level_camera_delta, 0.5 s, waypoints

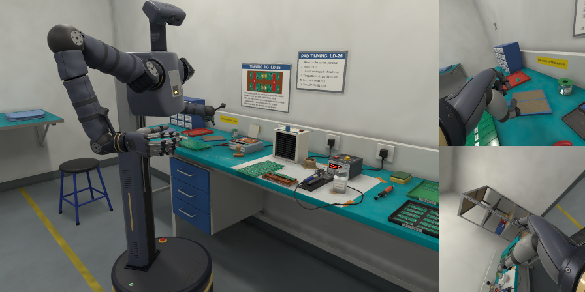R -150 219 925, 91 -15 40, 40 2 -92, 96, tips 15 -12 123, 21 106 124, 4 106 125, -13 107 122, -28 104 102. L -53 432 2088, 22 81 55, 44 43 -79, 14, tips 18 -26 106, 17 -68 108, 7 -44 74, -10 -40 66, -21 -39 59. Base. Camera 579, 0 28 96, 100 1 0

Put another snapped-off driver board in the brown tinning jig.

R500500500 L350549623459471514501t500500500i500500500m500500500r500500500l500500500 B500500500
